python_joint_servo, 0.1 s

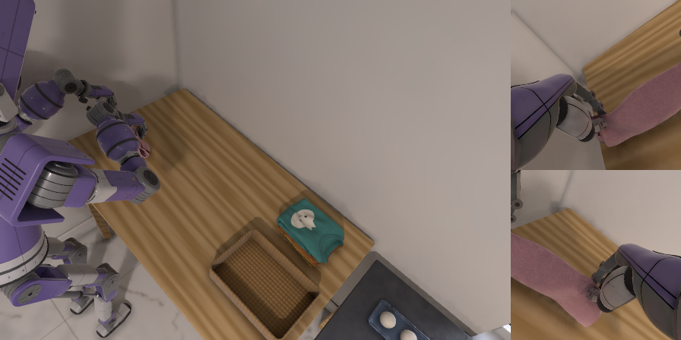R joints 61 8 -64 103 2 -100 70, 477 48 904, 6 -1 -100, 99 -12 6, 0, tips 20 45 121, 23 62 126, 4 58 125, -13 53 122. L joints 34 29 -8 112 27 -79 11, 509 234 903, 5 -1 -100, -99 14 -5, 0, tips 21 -44 122, 28 -58 125, 3 -53 124, -13 -52 122. Torso joints 472. Base. Camera -110 -754 1888, 58 25 -77, 54 -83 13
right.servo_j([1.073, 0.148, -1.115, 1.800, 0.036, -1.744, 1.214])
right.gripper.move(0.000)
right.move_thumb(0.020, 0.045, 0.121)
right.move_index(0.023, 0.062, 0.126)
right.move_middle(0.004, 0.058, 0.125)
right.move_ring(-0.013, 0.053, 0.122)
left.servo_j([0.597, 0.506, -0.148, 1.956, 0.464, -1.372, 0.188])
left.gripper.move(0.000)
left.move_thumb(0.021, -0.044, 0.122)
left.move_index(0.028, -0.058, 0.125)
left.move_middle(0.003, -0.053, 0.124)
left.move_ring(-0.013, -0.052, 0.122)
torso.move(0.472)
base.move(0.000, 0.000, 0.000)

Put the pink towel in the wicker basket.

right.servo_j([1.092, 0.138, -1.094, 1.797, 0.061, -1.768, 1.193])
right.move_thumb(0.020, 0.068, 0.108)
right.move_index(0.020, 0.038, 0.116)
right.move_middle(0.005, 0.049, 0.120)
left.servo_j([0.635, 0.505, -0.154, 1.951, 0.474, -1.410, 0.192])
left.move_thumb(0.020, -0.070, 0.108)
left.move_index(0.020, -0.038, 0.116)
left.move_middle(0.004, -0.045, 0.120)
left.move_ring(-0.013, -0.051, 0.122)
